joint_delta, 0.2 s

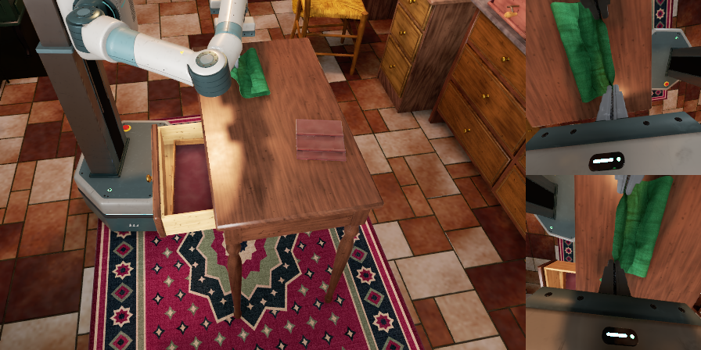R joints 90 35 -79 119 98 -100 -13, 495 -132 239, -4 -1 -100, 99 15 -4, 2. L joints 98 20 -88 116 100 -90 15, 470 18 238, -4 0 -100, -99 -16 4, 2. Torso joints 567. Base. Camera 547 -1385 1122, 3 64 -76, 100 -2 2

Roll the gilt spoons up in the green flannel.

R542462471358532493403498 L509506509380536472379498 B500500500
